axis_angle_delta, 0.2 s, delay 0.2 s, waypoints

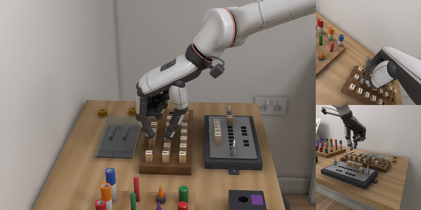R 513 -348 91, 4 -3 -100, 93 -37 4, 7, tips 21 46 176, 23 87 178, 8 62 106, -14 57 93, -31 55 85. Base. Camera 781 586 642, -25 -86 -44, -96 28 -2

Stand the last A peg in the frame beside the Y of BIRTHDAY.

position: 3.0 1.2 -3.2; rotation: -0.29 -0.94 -0.16 0.8; gripper: 0.7; thumb: -0.1 0.1 0.0; index: 0.0 0.0 0.0; middle: 0.1 0.0 0.0; ring: 0.0 0.0 0.0; little: 0.1 0.0 0.0
base: 0.0 0.0 0.0
